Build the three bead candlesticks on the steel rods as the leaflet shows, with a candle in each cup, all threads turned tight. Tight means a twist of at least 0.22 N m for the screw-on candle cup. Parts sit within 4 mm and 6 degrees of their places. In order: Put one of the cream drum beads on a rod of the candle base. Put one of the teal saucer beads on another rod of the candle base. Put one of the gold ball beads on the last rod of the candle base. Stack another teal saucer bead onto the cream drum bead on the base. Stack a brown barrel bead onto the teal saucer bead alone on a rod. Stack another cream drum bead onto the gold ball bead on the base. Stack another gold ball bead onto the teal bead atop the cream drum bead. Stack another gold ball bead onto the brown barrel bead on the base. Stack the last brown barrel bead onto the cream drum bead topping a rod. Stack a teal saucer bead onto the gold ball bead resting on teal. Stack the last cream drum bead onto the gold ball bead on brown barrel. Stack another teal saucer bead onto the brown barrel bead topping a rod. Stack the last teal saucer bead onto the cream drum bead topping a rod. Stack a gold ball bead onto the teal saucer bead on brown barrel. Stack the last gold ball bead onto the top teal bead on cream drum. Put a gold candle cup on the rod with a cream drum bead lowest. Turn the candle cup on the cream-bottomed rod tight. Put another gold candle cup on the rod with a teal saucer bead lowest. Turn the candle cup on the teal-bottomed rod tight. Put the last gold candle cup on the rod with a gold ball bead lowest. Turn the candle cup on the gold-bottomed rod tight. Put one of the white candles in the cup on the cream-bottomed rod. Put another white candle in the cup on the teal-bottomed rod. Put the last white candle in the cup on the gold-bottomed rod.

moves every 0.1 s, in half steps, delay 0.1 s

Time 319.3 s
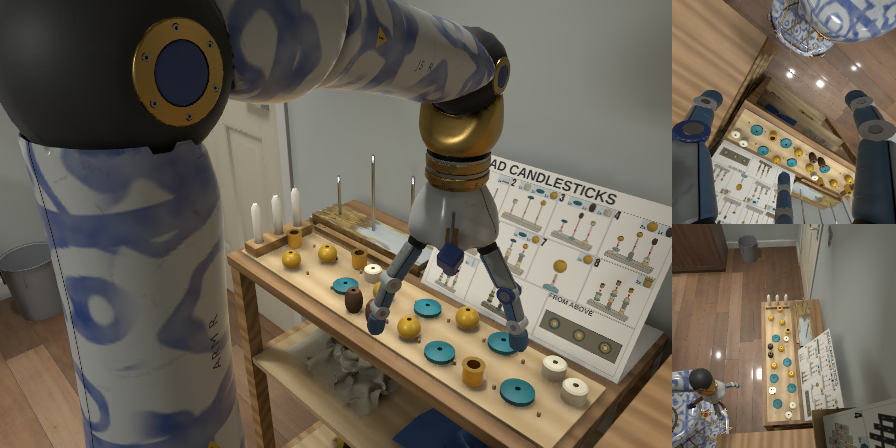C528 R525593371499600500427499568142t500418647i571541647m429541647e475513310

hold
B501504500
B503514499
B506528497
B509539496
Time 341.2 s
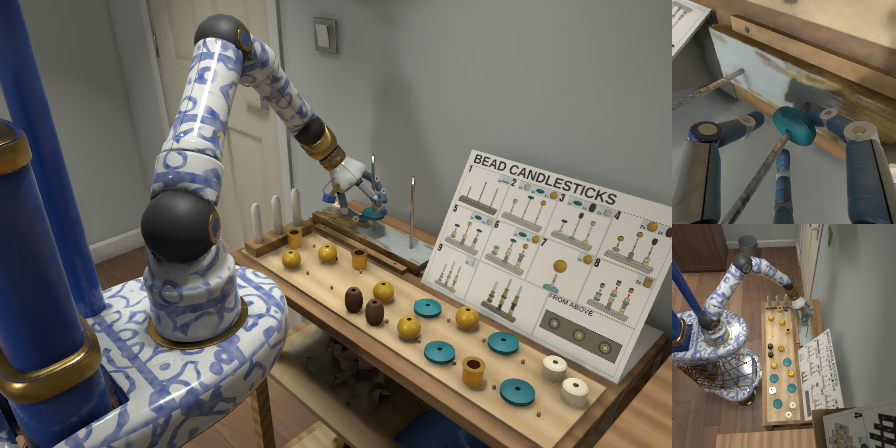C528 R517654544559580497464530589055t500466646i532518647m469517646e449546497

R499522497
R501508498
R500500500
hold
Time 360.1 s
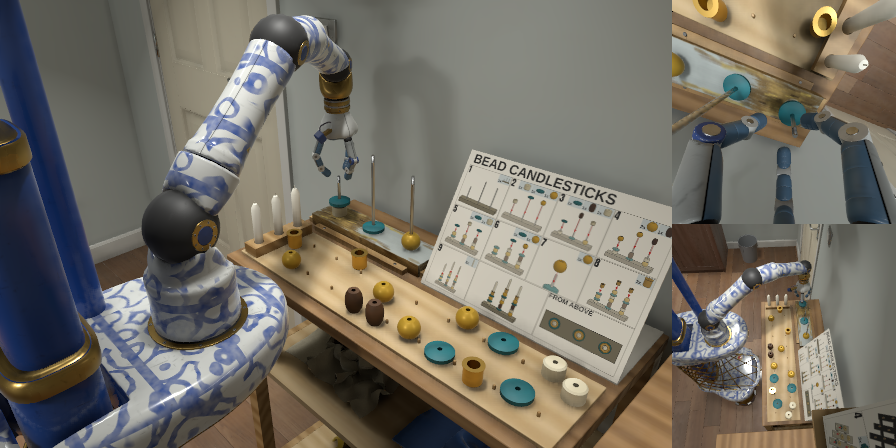C528 R497631556500600501441499581045t500469646i526515647m473516646e475540482

R507504395499472502500
R506512392497470501500
R507518391498468499500
R506522392497466501500
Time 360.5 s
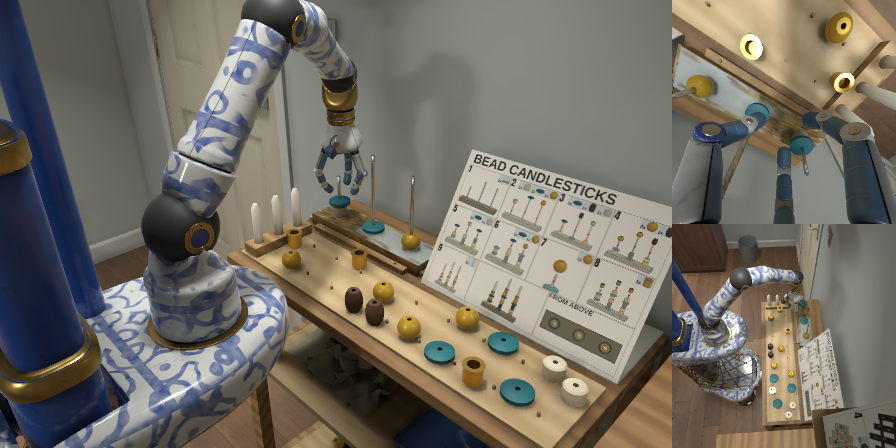C528 R499632536500600501427499569048t500468647i528516646m472516647e475532470

R506524392497466501500
R505526394497468501500
R505528394497468501500
R504530396497468501500
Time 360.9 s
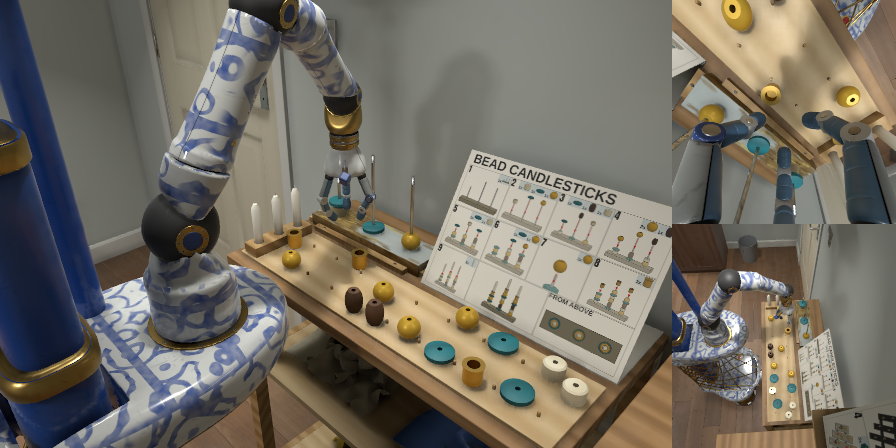C528 R500638514500600501413499549048t500468647i528516646m472516647e473525457

R504532396497468501500
R503532398498470499500
R503534398498472499500
R504534401497476501500
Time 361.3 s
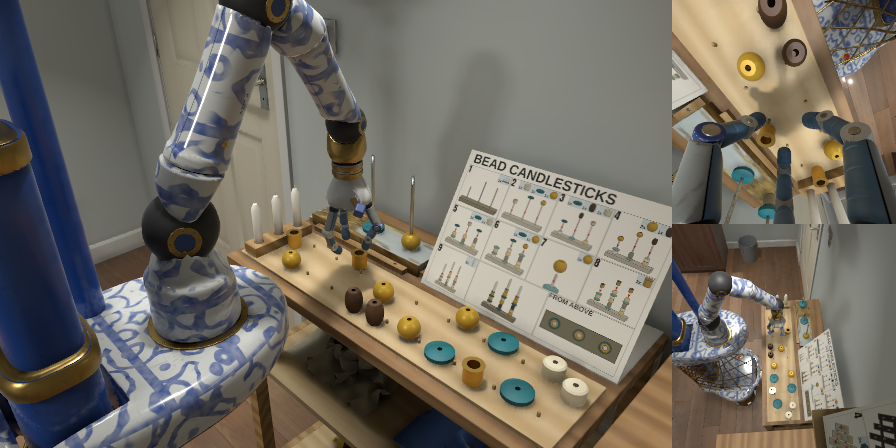C528 R501646490500600501403500526048t500468647i528516646m472516647e472521445

R505534408497478501500
R502530428500484500500
R500524452500490500500
R500512476
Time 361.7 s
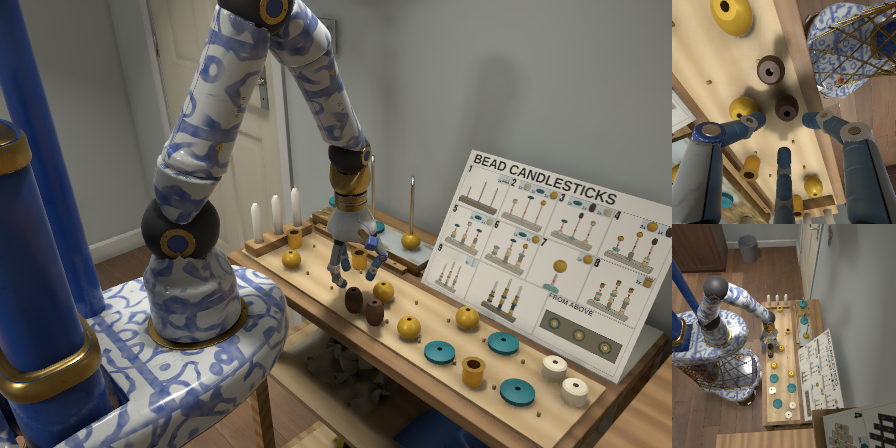C528 R501651475499600501401499515048t500468647i528516646m472516647e473521441

R499504493498498499500
hold
R500498500
R502502501
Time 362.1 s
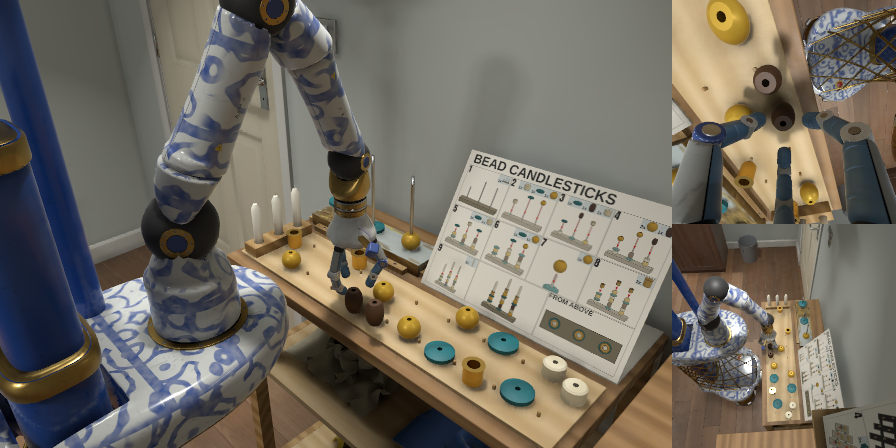C528 R501653474500600500401500513048t500468647i528516646m472516647e474521440

R502518501
R502534501t500504500i498499501m503498500
R502538501t500503499i498499500m503498499
R500536500t500506498i493496498m507496498
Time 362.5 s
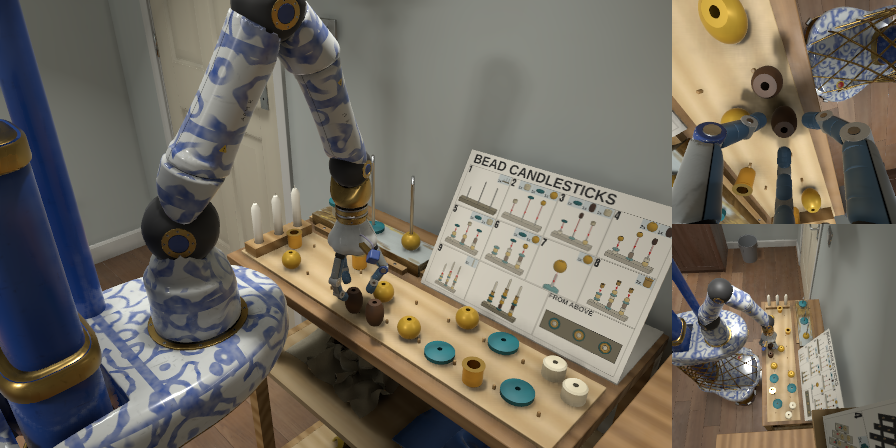C528 R502658474499600500401499513044t500471647i527515647m474515647e478524443

R498530499500500500500t500501500i499500500m501499500
R498524499t500503499i496498499m504498499
R500512500t500499501i501500501m499500501
R500504500
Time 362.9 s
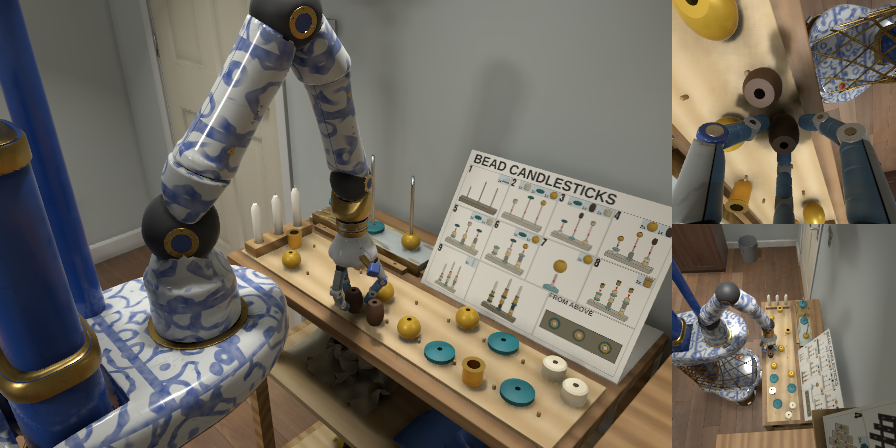C528 R502663474499600500401499513037t500473646i523514646m477513646e482526445

hold
Rt500502500i498499500m502499500
Rt500505500i496498500m504498500
Rt500505500i496498500m504498500
Rt500505500i496498500m504498500
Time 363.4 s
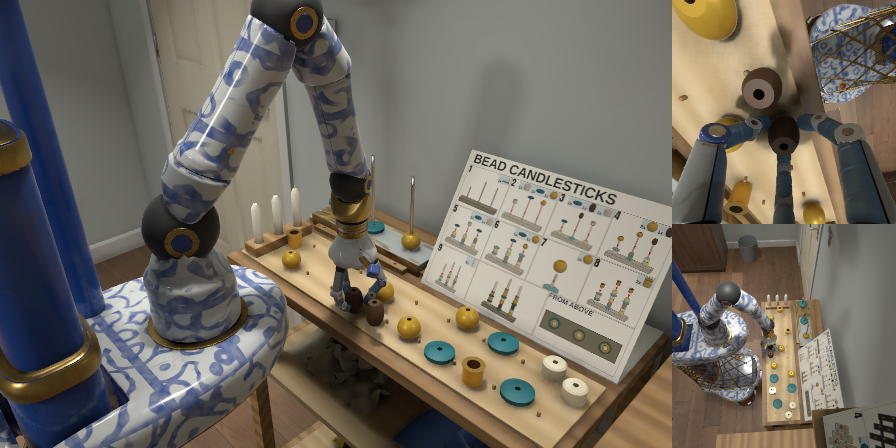C528 R502663474499600500401499513034t500475647i522512647m478512647e482527446

Rt500499500i496498500m499500500
Rt500503498i496498498m504497498
Rt500507497i493496496m508495496
Rm510495496
R500496500
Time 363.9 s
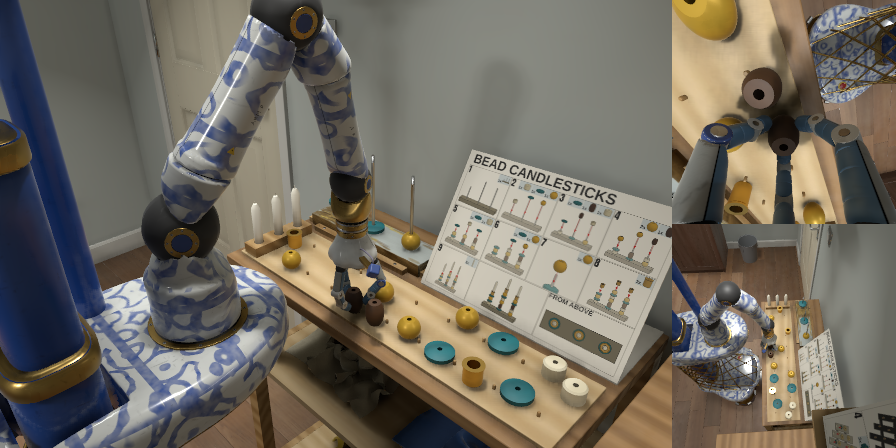C528 R502663474499600500401499513031t500476646i520511646m479512647e482527446

R500478504500502500500m508495497
R503458512500504500500
R507440532500512500500i493497498
R511430552500520500500t500507498i492496497m509493496
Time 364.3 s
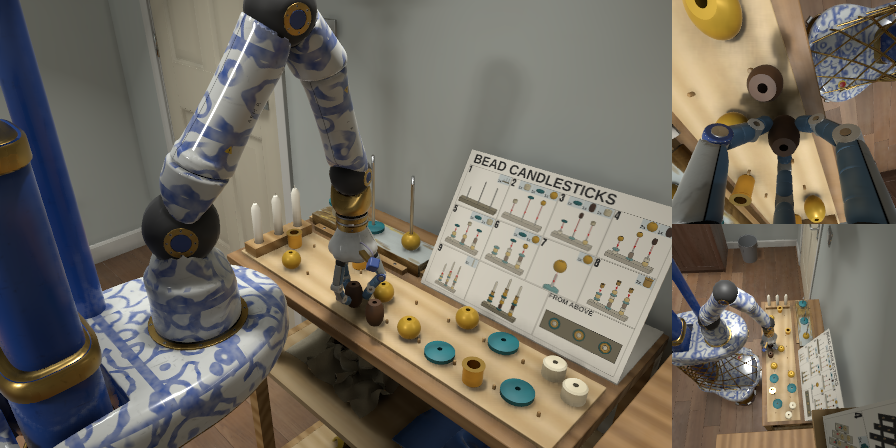C528 R502659475500600500401500515030t500477646i520511646m480512646e479524444

R514424568499526502500i491495497m510493496
R517422576499530502500t500509497i490494496m511492495
R518420579500534500500i490495496
R518422581502538501500
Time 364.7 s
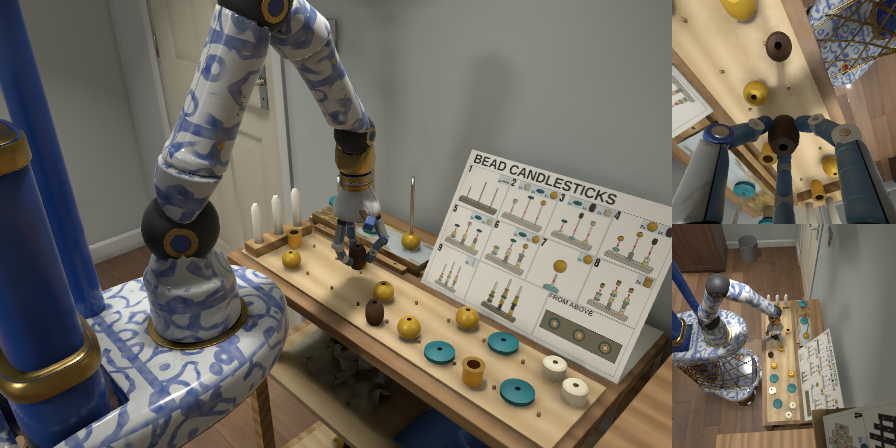C528 R505641489499600499406500535030t500477647i520511646m480512646e470520445

R519424584502538501500
R519426586500538500500
R517430587500540500500
R519432588500540500500
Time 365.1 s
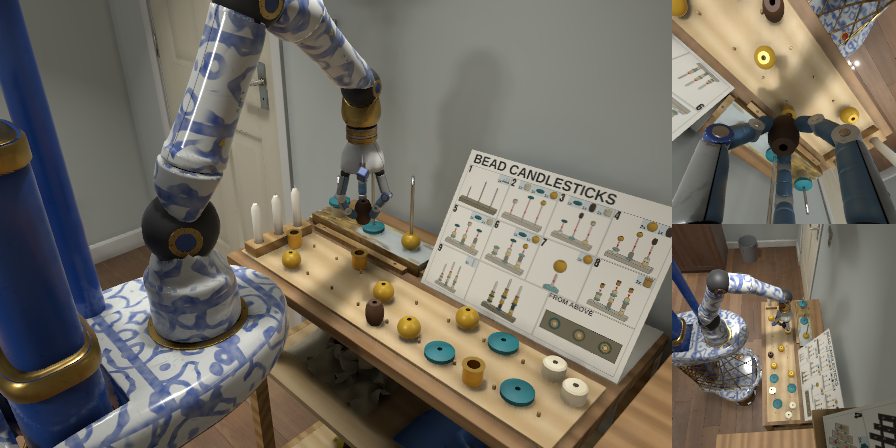C528 R508627504499600500417500556030t500477647i519511646m480512646e470521448

R520434591502538501500
R521436593502538501500
R521442598500536500500
R521452598500532500500
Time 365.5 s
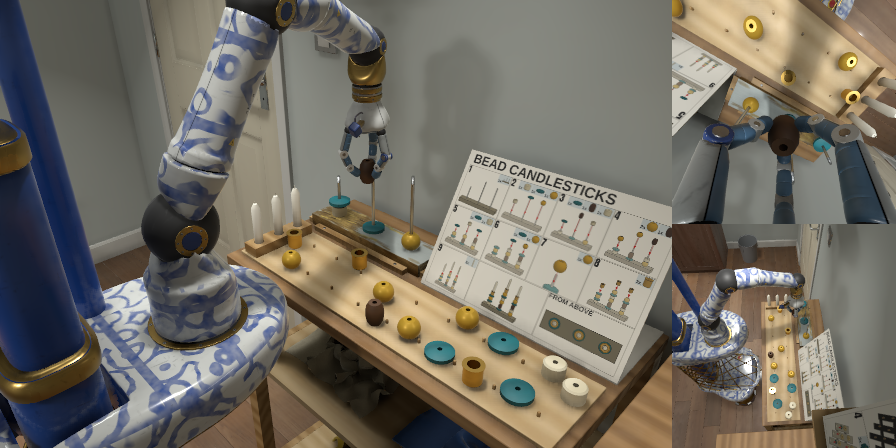C528 R512612526499600500438499578030t500477647i519511646m480512646e475527460

R518468590500526500500
R515482573501520498500
R510496549501512498500
R505506527503506499500
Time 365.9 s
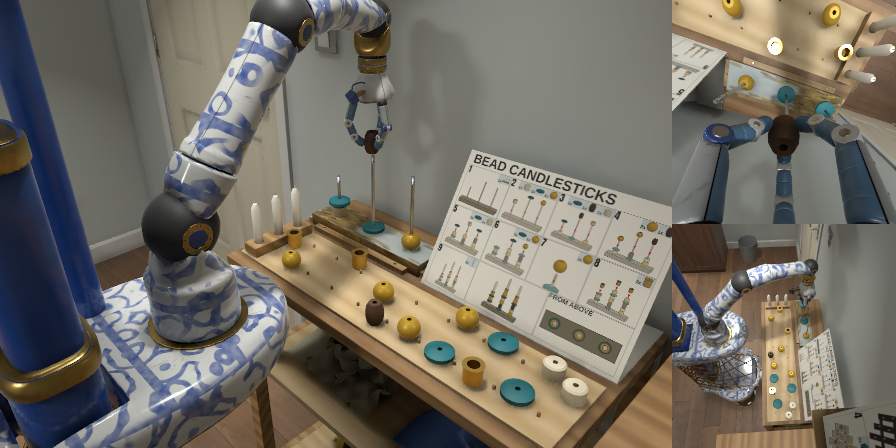C528 R515605541498600499451500587030t500477647i519511646m480512646e478534470

R502506510
R501502503501502498500
hold
hold
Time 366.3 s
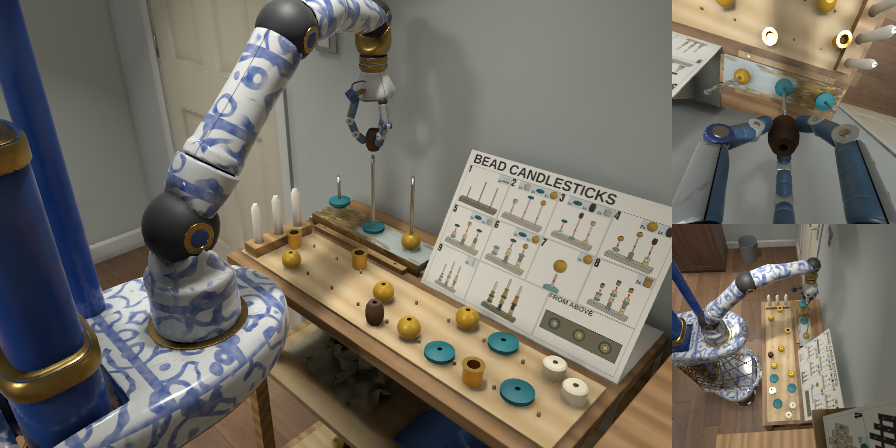C528 R516606545499600500454500589030t500477647i519511646m480512646e479536473

R501504498t500508497i492495497m509493496
R499510497499500497500t500506498i494497498m507494497
R498516499t500505498i496498498m506495497
R498520499t500504498i497498499m505496498
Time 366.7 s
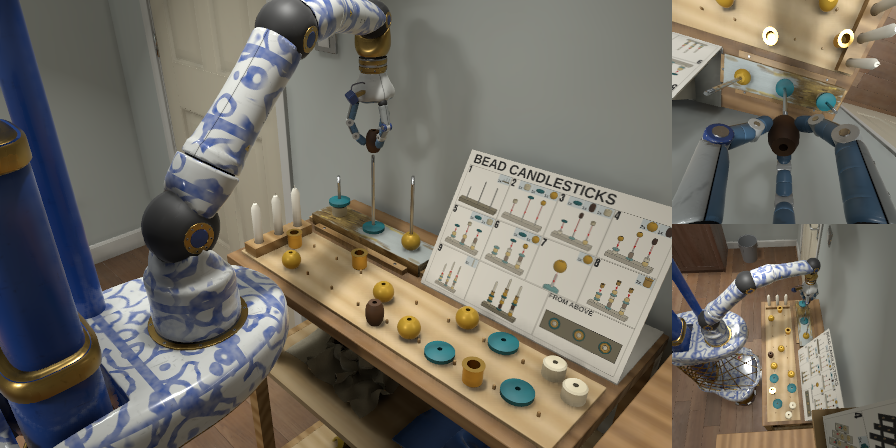C528 R516607545500600499454500589030t500477647i520511646m480512646e479536473

R500524500i497499499m504496498
R501528498499500497500t500503498i498499499
R498532499499500488500t500503499
R496534500499500478500m503497498
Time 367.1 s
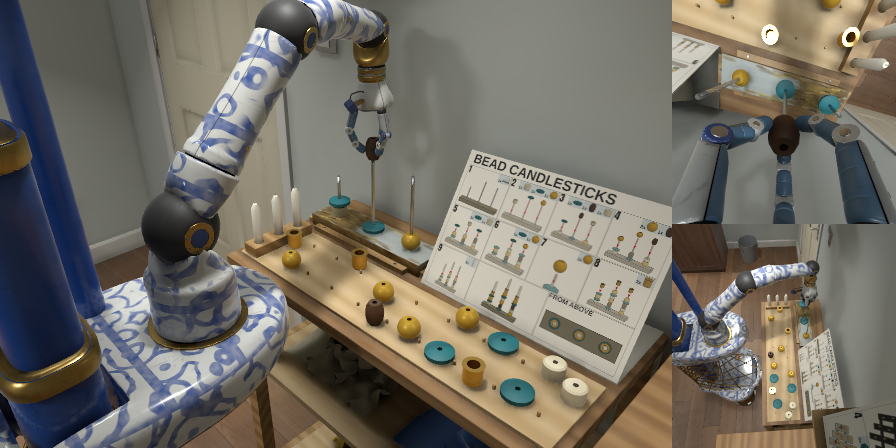C528 R516613544502600499454502589031t500476646i520512646m479512647e478536473

R493536501500500467500i498499500m503497499
R494542499500500462500
R493544501498500462500t500503499i499499500
R493546501498500462500i498498499
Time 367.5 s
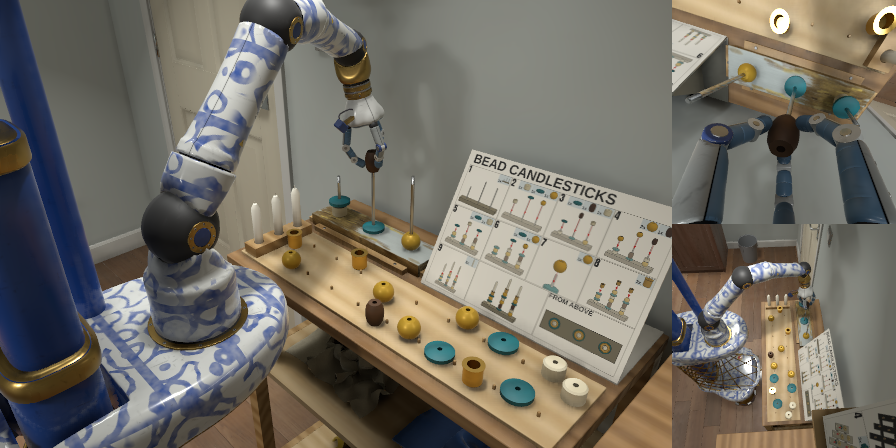C528 R515622544525597498456513589032t500476646i521512647m479512647e470533475

R491544500498500462500
R491542500499498464500
R493544501500498471500
R495546502499500482500t500503499
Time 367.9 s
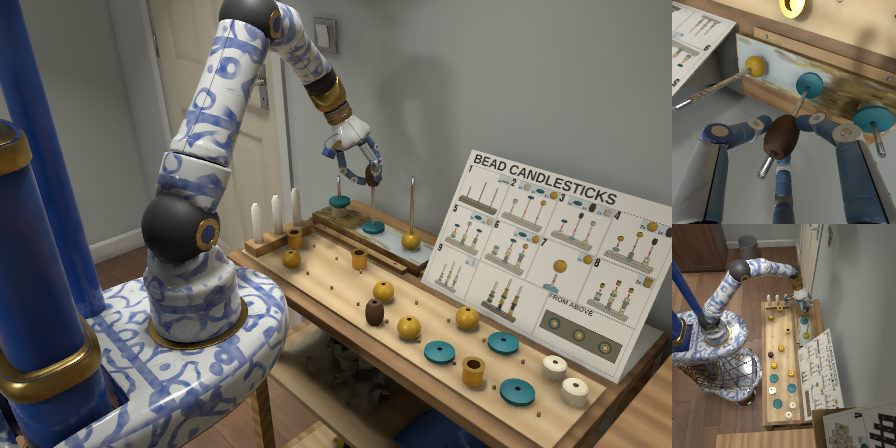C528 R515631544548587497460525588033t500476647i521512646m478512647e462533481

R497554501500500491500i498499500m504498498
R498564499
R498568499
R498566499
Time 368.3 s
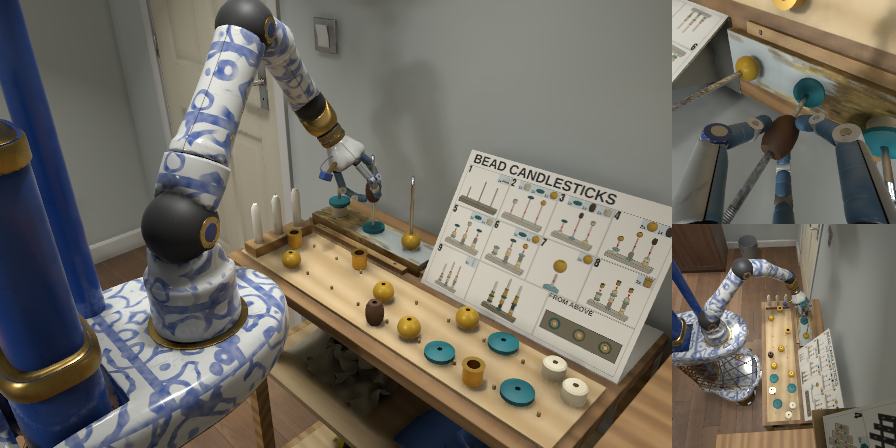C528 R515643544553584497462527588033t500475647i521512647m478512647e462539487

R498554499
R498540499
R498520499
hold
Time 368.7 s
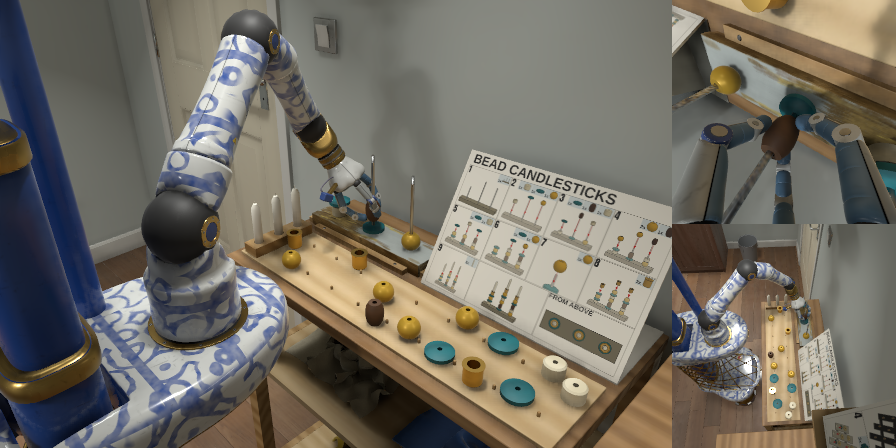C528 R514653544554584497462527588033t500475647i521512647m478512647e462543491

R500500500
hold
Rt500502499i498500499m504499499
R498498499t500501500i499500500m501500500
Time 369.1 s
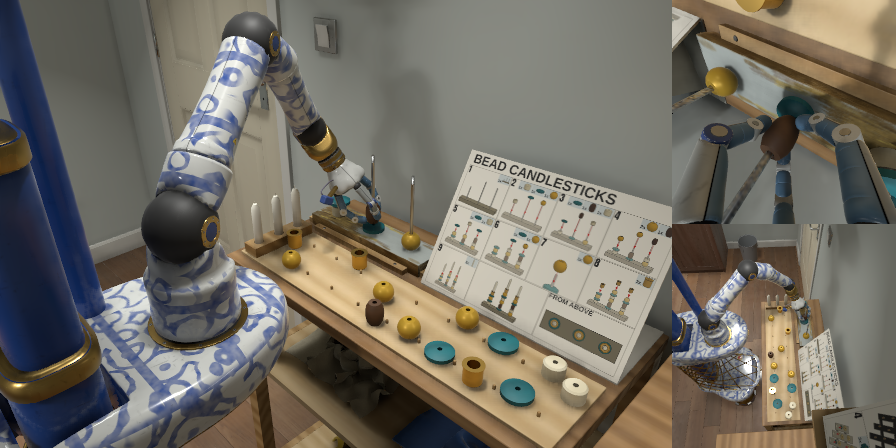C528 R514654544553584497462527588033t500475647i521512647m478512647e462543491

R496498500t500499500i501500500m499500500
Rt500499500i501500500m499500500
R493498501t500498500i502501500m498501500
R479492501t500498500i503502500m498501500
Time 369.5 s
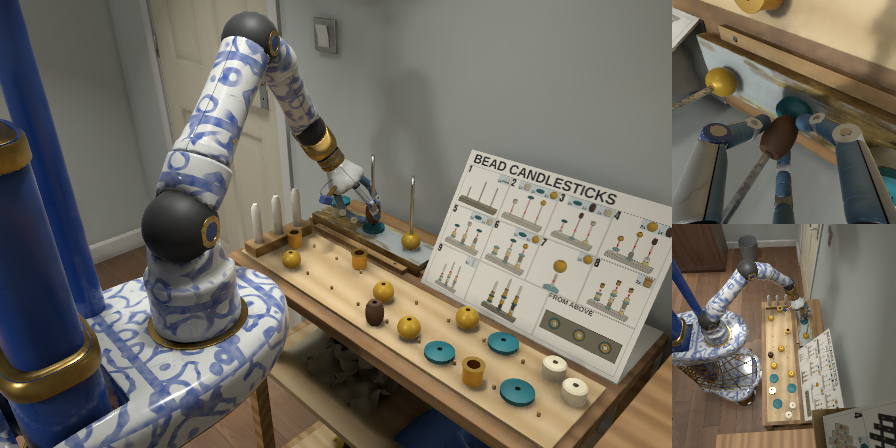C528 R514653544553584497462527588036t500474647i522512647m476513647e462543491

R462486500
R455476497499500502500t500494499i506504500m495503499
R458468487497498503500m496503499
R475464464496496505500t500496500m497502500
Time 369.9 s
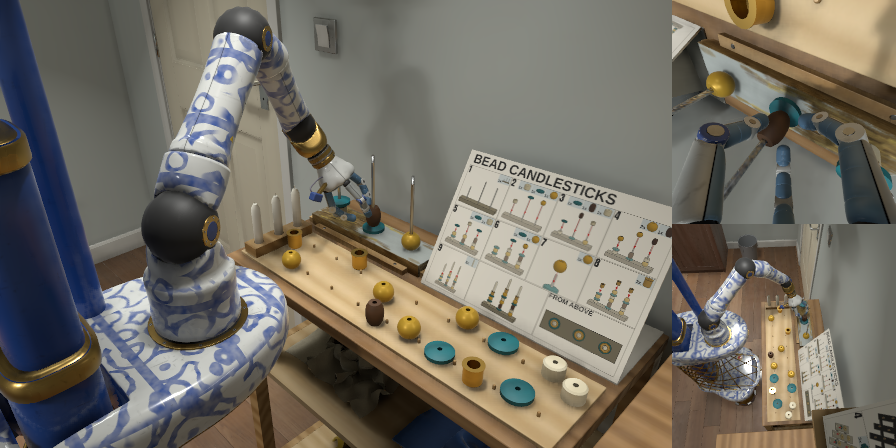C528 R507651544553585497461527588042t500471647i525514647m474514647e459540490

R489468442497494507500t500499500
R512478417496492509500
R531486400493490510500m501500500
R545494393492488512500
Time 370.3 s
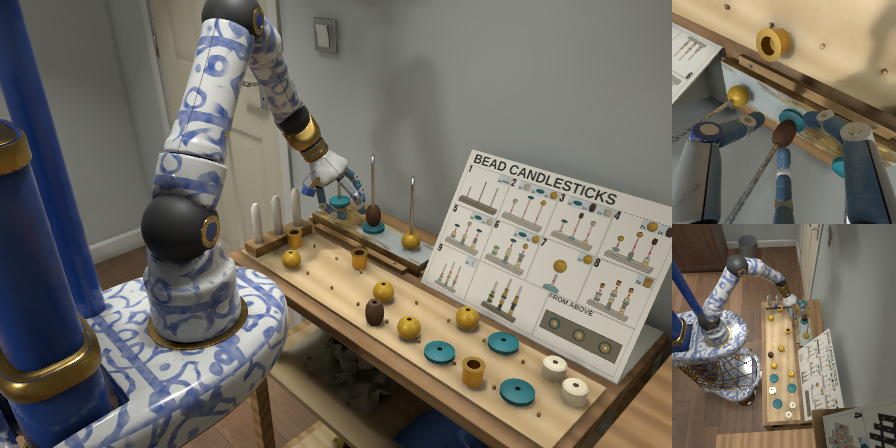C528 R505644533550587498456527586051t500467647i529516647m471516647e458531480

R552498392491486514500
R556502394493486515500
R557504396493486515500
R560506400493486515500
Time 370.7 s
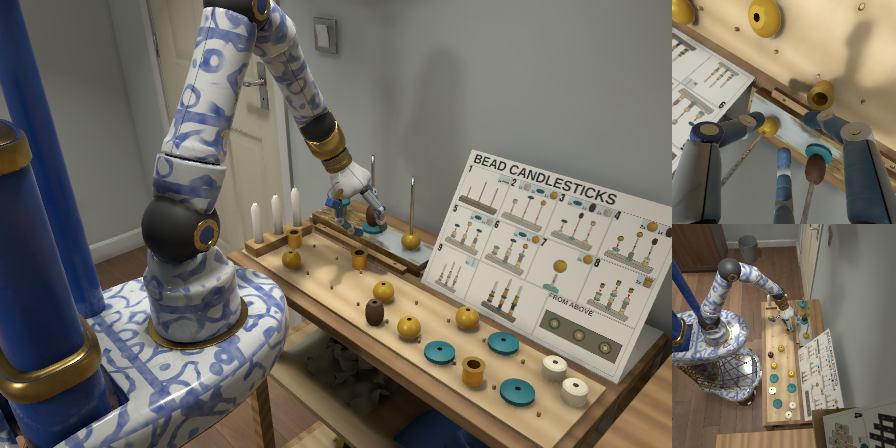C528 R515644511542591498446527580050t500467647i529516647m471517647e463525466

R563508402493486515500
R566508401493484515500
R568508401495482515500
R569510404495482515500
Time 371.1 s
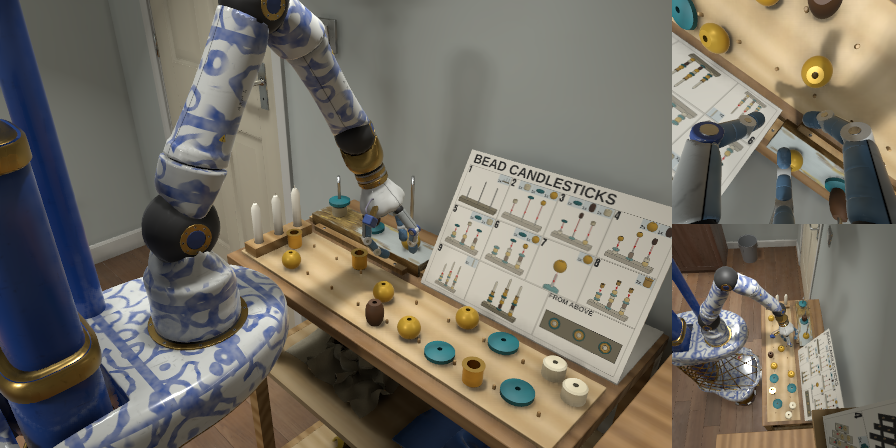C528 R528646490532595499435523572050t500467647i529516647m471517647e471523454

R571510405495482515500
R571508405495482515500
R572510406496482514500
R574510407496484514500
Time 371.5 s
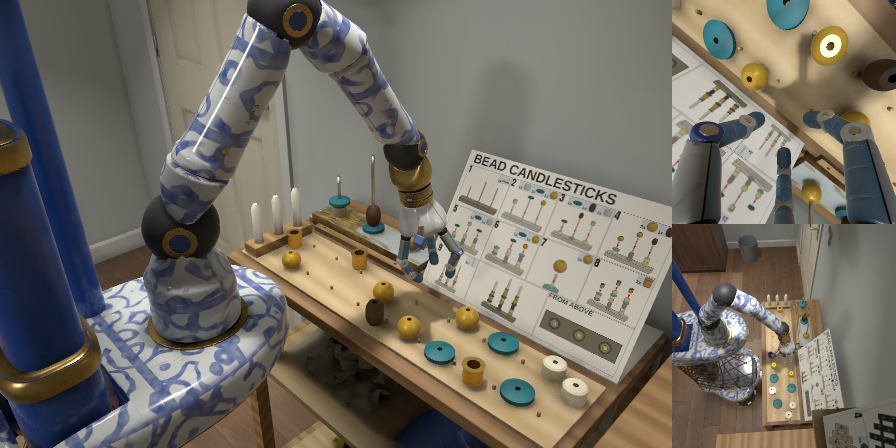C528 R542648471521598499424517562050t500467647i529516647m471517647e483526440

R573510408498484514500
R575510409499484513500
R577510410499484513500
R578510413499484511500e549558437
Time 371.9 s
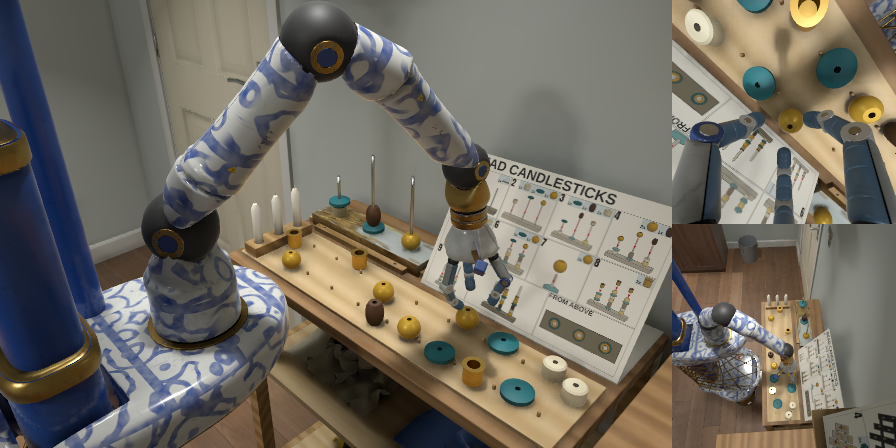C528 R559650450510600500414508551050t500467647i529516647m471517647e497537423

R580510414499486511500
R581510416498488508500
R577510424498488508500
R561510440499490506500
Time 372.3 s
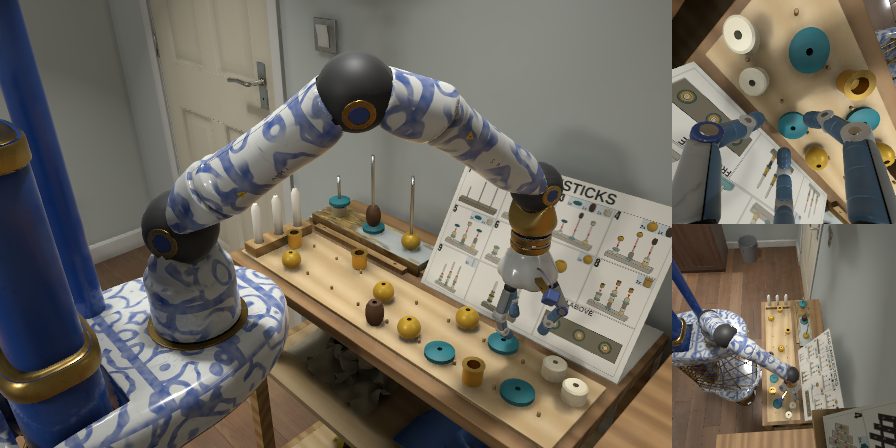C528 R574652434502600501410502543050t500467647i529516647m471517647e505547415

R544510458
R522506481500498500500
R509502495
hold
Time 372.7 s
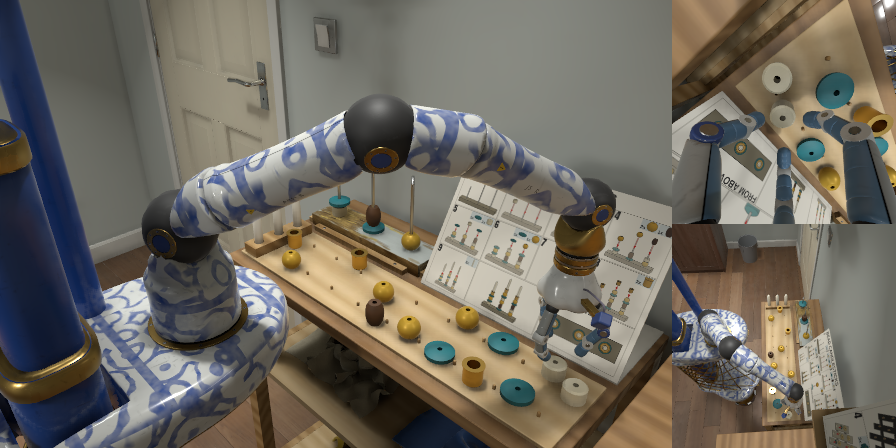C528 R583654425499600501408498539050t500467647i529516647m471517647e511558412

hold
hold
hold
R500516500498500499500
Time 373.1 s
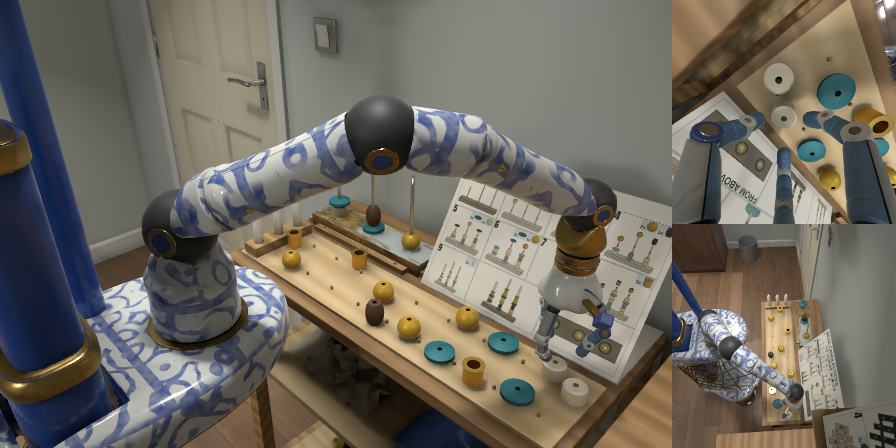C528 R584654425499600501408499538050t500467647i529516647m471517647e511558412

R500534500t500503500i497498500m503498500
R499542502t500502500i497498499m503498499
R500536500t500505499i492496498m508496498
R500530500t500501500i499500500m501500500
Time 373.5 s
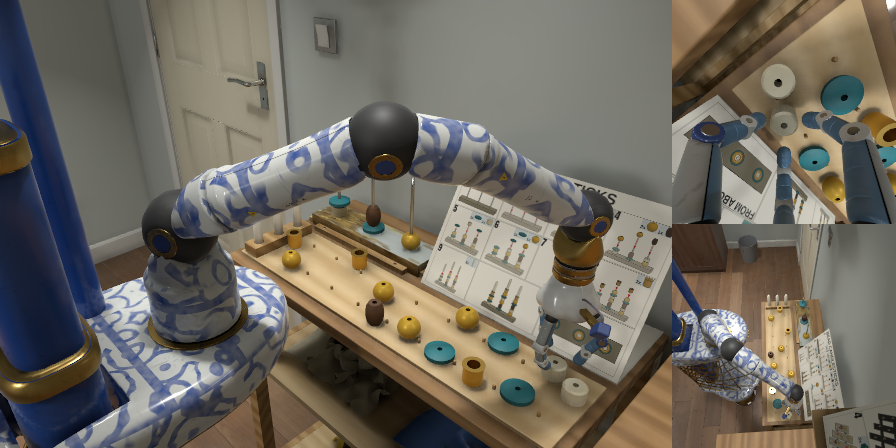C528 R584659425499600500408499539046t500469647i527515647m473515647e512561412

R502524501t500503499i496498499m504498499
R499514502t500501501i501501501m498501501
Rt500502499i497498499m503498499
R500500500t500500501i502501501m498501501
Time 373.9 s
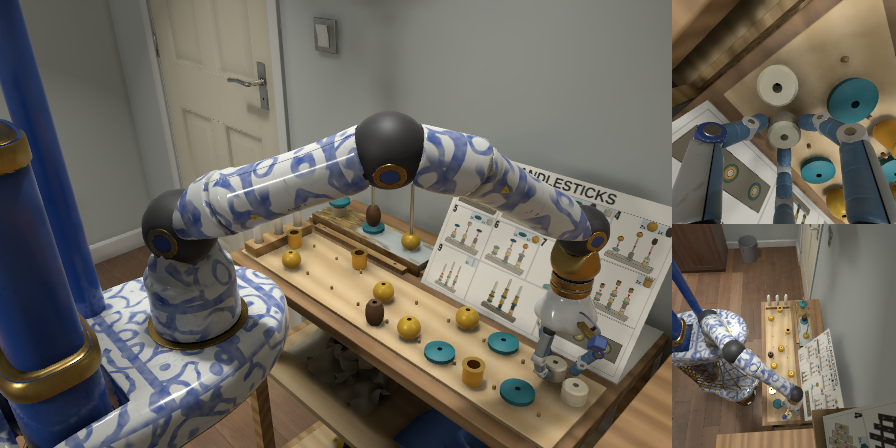C528 R584665425499600500408499539039t500471646i523514646m477514646e513563412

Rt500502500i499499500m501499500
Rt500503501i497498501m503498501
Rt500505500
Rt500505500i496498500m504498500
Rt500501500i499499500m501499500
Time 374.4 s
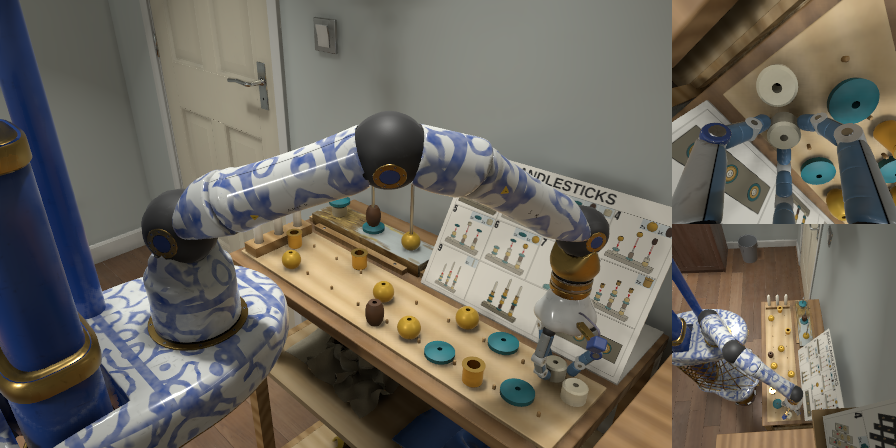C528 R584665425499600500408499539034t500475647i522513647m478513647e513563412

Rt500504498i494497497m506497497
Rt500507497i490494496m510494496
Rt500509496i487493494m513493494
R500496500
R498482504i488494495m512494495
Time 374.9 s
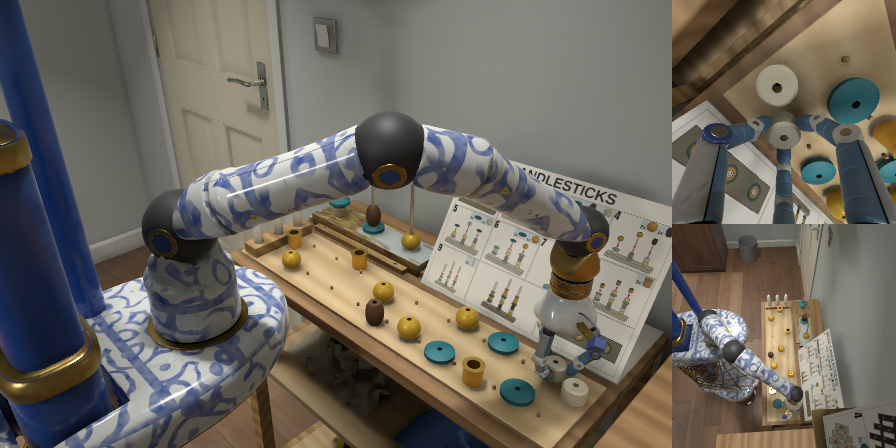C528 R584665425499600500408499539032t500476646i521512647m479512647e513563412

R496466509500502500500
R485458528500504500500
R474458552500508500500
R466454573500512500500
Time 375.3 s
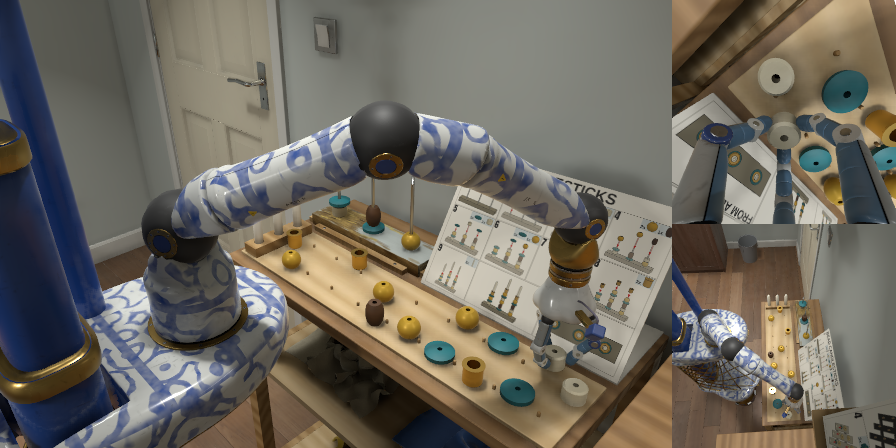C528 R582659428500600500408499540032t500476646i521512646m479512647e512559413

R461450583500516500500
R459448589501516503500
R457450588501518503500
R457450588502518501500
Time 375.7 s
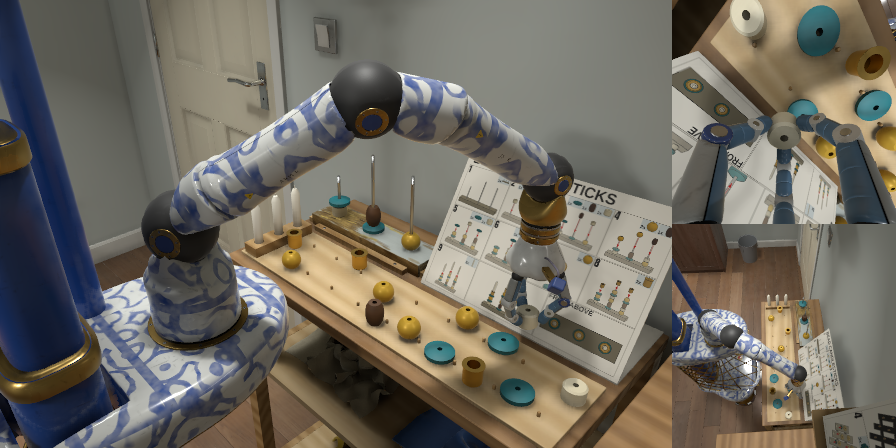C528 R574649444500600500413500549032t500476646i521512646m479512647e506548421

R457450588500520500500
R459450589499520502500
R459450589499520502500
R457450588502520501500
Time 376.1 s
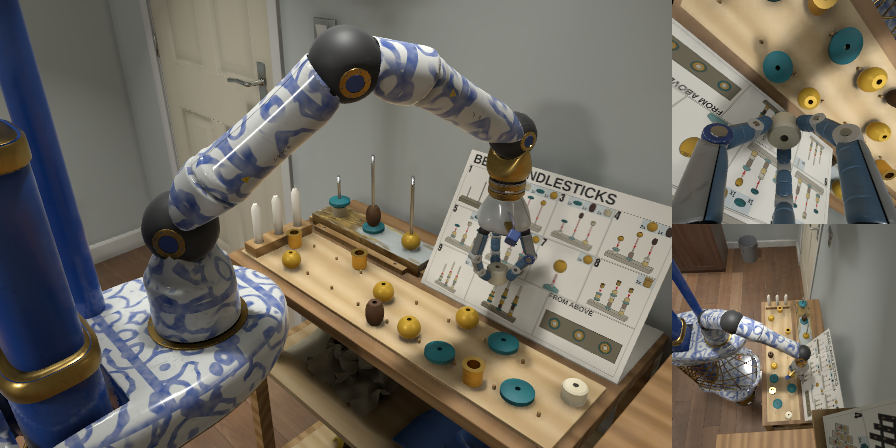C528 R564638465500600500422500562032t500476646i521512646m479512647e499538433

R457452588502522501500
R456452590501522503500
R458452591499520502500
R457452588500520500500
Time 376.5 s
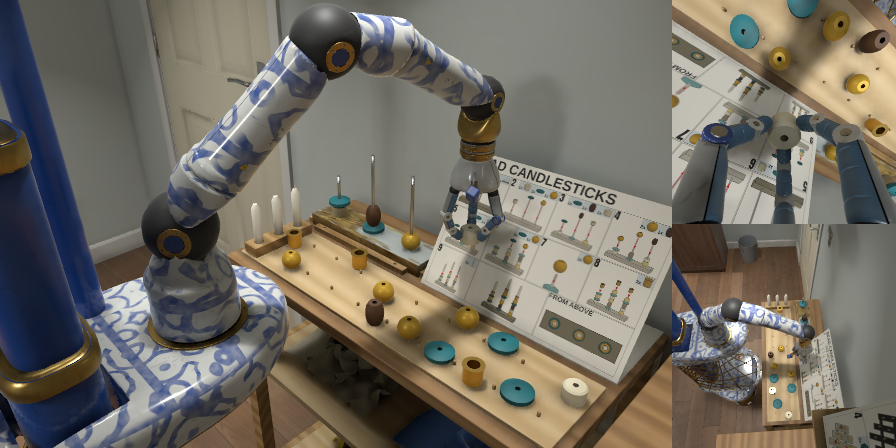C528 R556629481499600500431499572032t500476646i521512646m479512647e494534439

R457452588500520500500
R459454589502518501500
R458456591502518501500
R455458592500516500500
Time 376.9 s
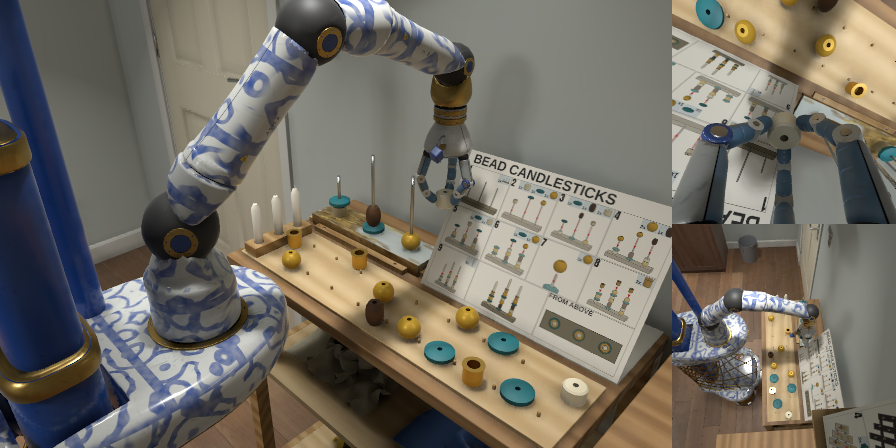C528 R546618502499600500443500582032t500476646i521512646m479512647e488532450

R457460588500516500500
R462472577500512500500
R471484562501508503500
R482498538502506501500
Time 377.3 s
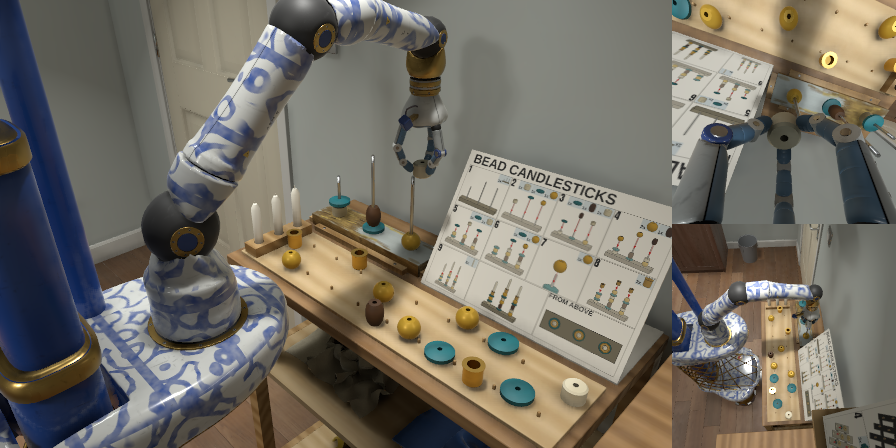C528 R538611519500600499452500588032t500476646i521512646m479512647e486534459

R492508518
hold
hold
R500500500
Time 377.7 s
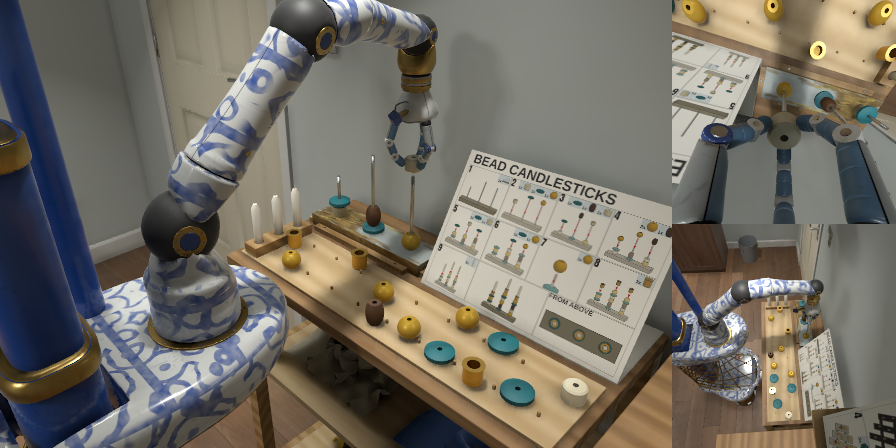C528 R536611523499600500454500589032t500476646i521512646m479512647e486534460

hold
Rt500506498i489496496m511495496
R501504498t500505499i491497497m509496497
R499508497t500504499i492497497m507497497
R499514497502500501500t500503499i494498498m507498498
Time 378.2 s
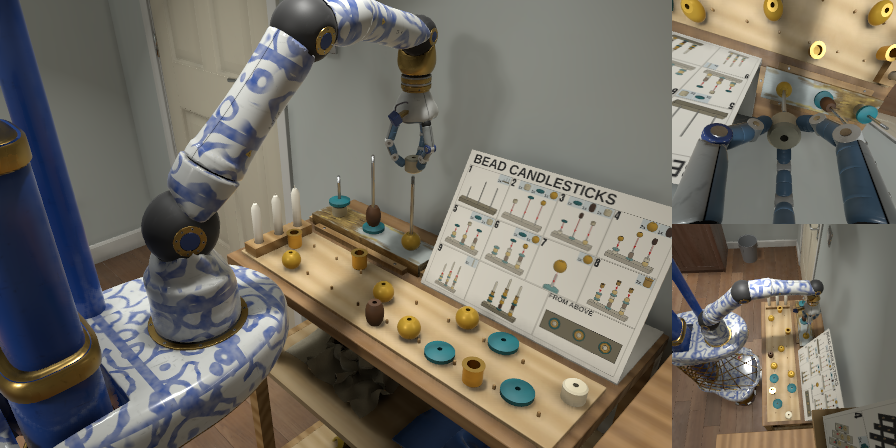C528 R536612523499600500454499589032t500476646i521512647m479512647e486534460

R500518500t500502499m506498498
R500524500i495498498
R500528500499500497500m505498498
R498530499499500488500t500502499i496498498
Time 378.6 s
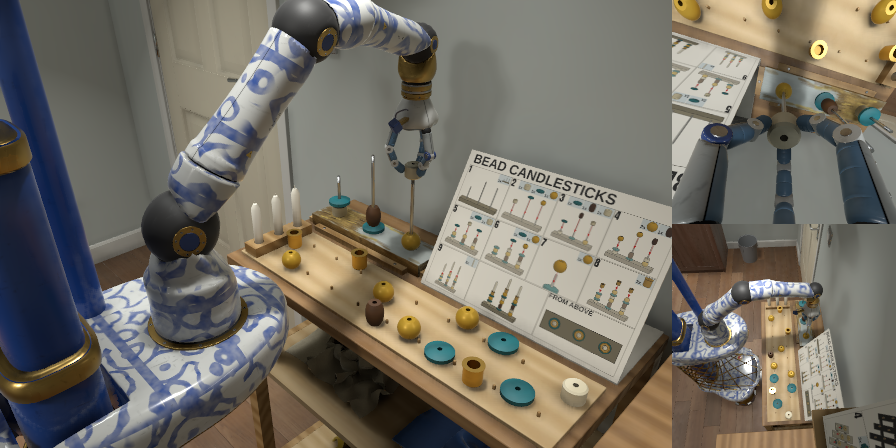C528 R536616523499600501454499589033t500476647i521512647m479512647e487535460

R496530500499500478500
R493534501499500469500t500501500i496499499
R493538501497500463500m504499499
R493540501496500461500
